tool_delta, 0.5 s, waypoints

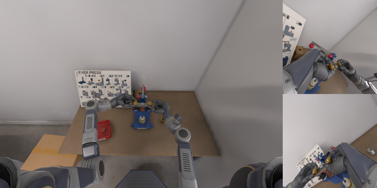R 53 515 372, -89 12 43, 44 0 90, 8, tips 15 31 124, 16 65 125, 6 43 69, -9 40 61, -21 40 55. L -43 515 379, 93 13 -33, -34 0 -94, 8, tips 15 -31 123, 16 -64 124, 6 -44 69, -9 -40 61, -21 -39 55. Base. Head 0 49. Camera 751, 0 75 66, 100 0 0

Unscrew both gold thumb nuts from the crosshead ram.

R501500501510500498492t505540479i507460478m500500495r500501496l499501496 L501501502510500498492t505461480i506538480m500500495r500499496l499498496 B500500500
